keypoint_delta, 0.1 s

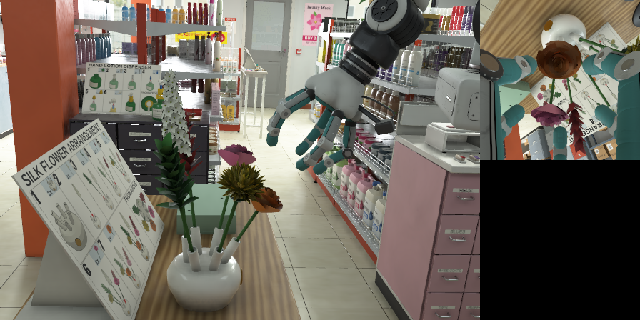R 101 185 724, -53 85 5, -84 -53 11, 85, tips 0 -51 146, 48 -16 146, 29 41 146, -30 41 147, -49 -16 146. Base. Camera 467, 1 28 96, 100 -4 0

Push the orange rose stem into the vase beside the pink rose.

done
